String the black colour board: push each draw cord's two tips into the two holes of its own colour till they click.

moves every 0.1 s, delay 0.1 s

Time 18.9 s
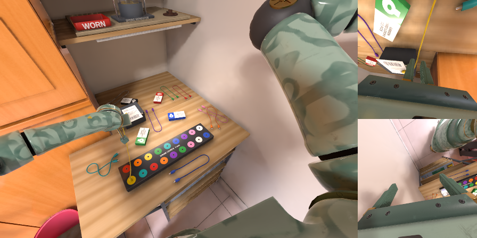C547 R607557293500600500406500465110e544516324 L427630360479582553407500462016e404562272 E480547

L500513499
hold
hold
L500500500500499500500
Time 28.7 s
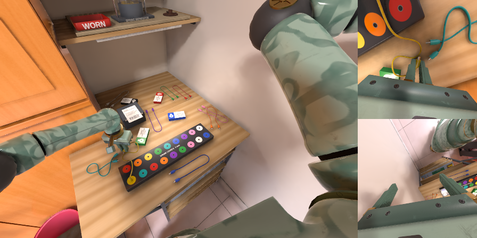C547 R607557293500600500406500465110e544516324 L434642334500600502400500509010e402561271 E480547

L501457468507482497500
L502462456506477496500
L502472445504473495500
L502483439502471494500
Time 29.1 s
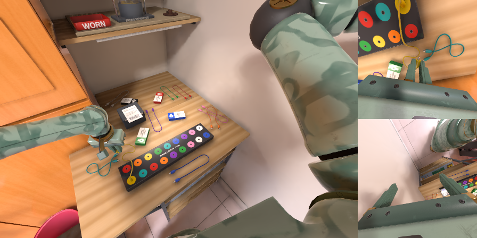C547 R607557293500600500406500465110e544516325 L435625319501599513402504482010e385548260 E480547

L503494439500469493500
L503503443497468494500
L503513449495468495500
L502521456494469497500
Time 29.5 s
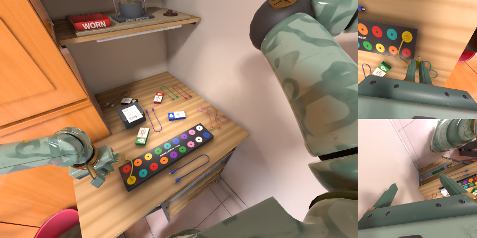C547 R607557293500600500406500465110e544516325 L436624295504599513420511441010e376548248 E480547

L501527468494472498500
L501531480494474500500
L501531490494480501500
L501530496495487502500
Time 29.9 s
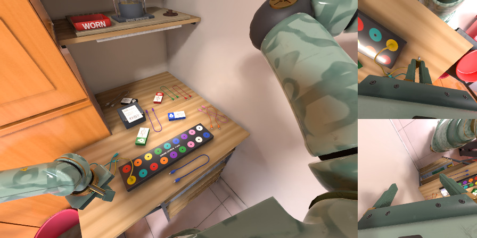C547 R607556293500600500406500465110e544516325 L436636283502600506450506414010e378555247 E480547

L500524498496493502500
L500517499497497501500
L500510500
L500506500
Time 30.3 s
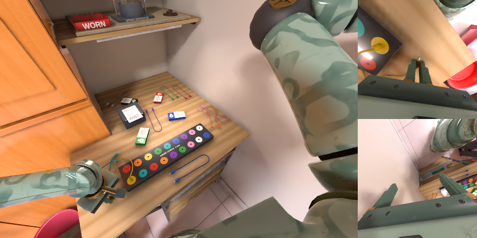C547 R607557293500600500406500465110e544516325 L436646283500600500458500409010e380560250 E480547

hold
L500501500500500500516
hold
hold
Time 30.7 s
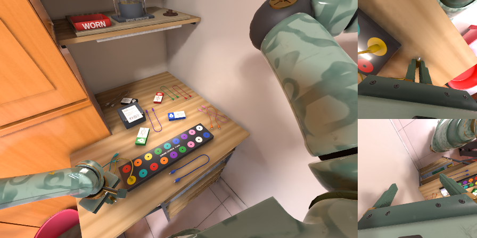C547 R607557293500600500406500465110e544516325 L436647283500600500458500409026e380560250 E480547

hold
hold
hold
L500492500499500498500
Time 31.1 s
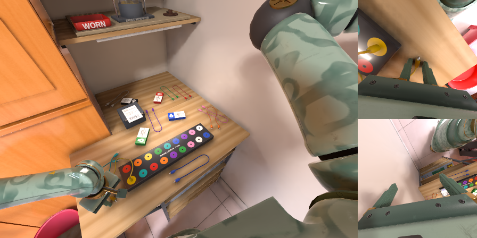C547 R607557293500600500406500465110e544516325 L436647283500600500458500409026e380560250 E480547

L500486499498500495500
L500487499495499490500
L500492499492499484500
L500493500490500479500
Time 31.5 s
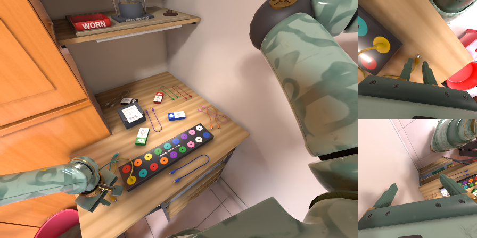C547 R607557293500600500406500465110e544516325 L436642283510599495459500409026e377558246 E480547

L500492499488500475500
L500491499487499473500
L500491500487499472500
L500491500489499474500
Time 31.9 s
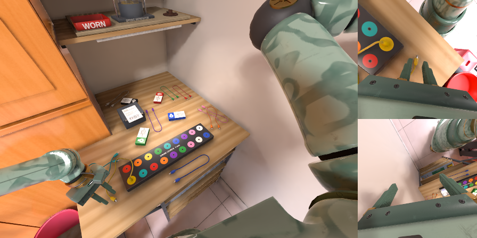C547 R607557293500600500406500465110e544516325 L436639283545587479459499409026e375560240 E480547

L501492500490499477500
L502494499492499482500
L503497498495500488500
L503504498497500494500
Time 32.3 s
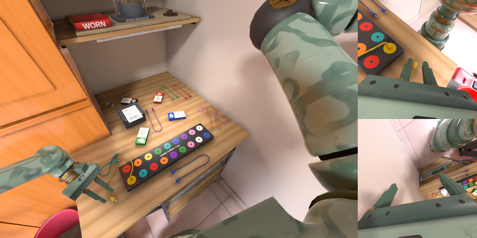C547 R607557293500600500406500465110e544516325 L436636283569566470460500408026e377565239 E480547

L502509499
L501508499
hold
hold
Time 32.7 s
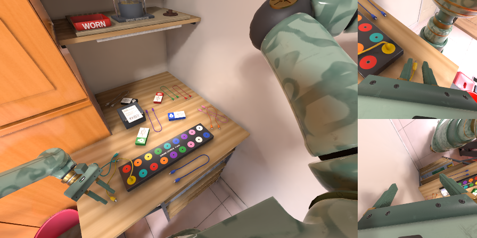C547 R607557293500600500406500465110e544516325 L437639282571563469460500408026e378568240 E480547

hold
hold
L500506500
L501512501500500499500
L501513501
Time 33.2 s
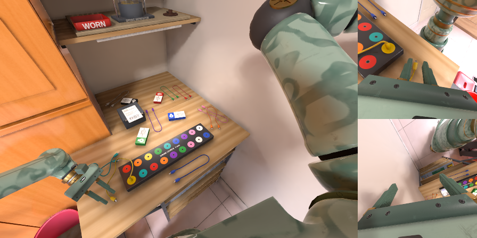C547 R607557293500600500406500465110e544516325 L437641283571563469460500408026e379569241 E480547

L501511500
L500508499
L500506499
hold
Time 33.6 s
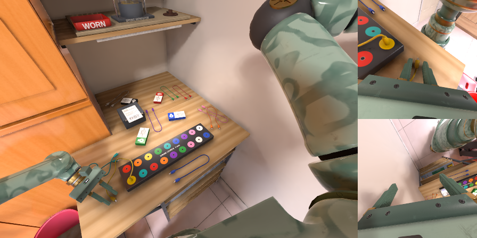C547 R607557293500600500406500465110e544516325 L437645283572562469460500408026e380571242 E480547

hold
L500502499500500501474
hold
hold
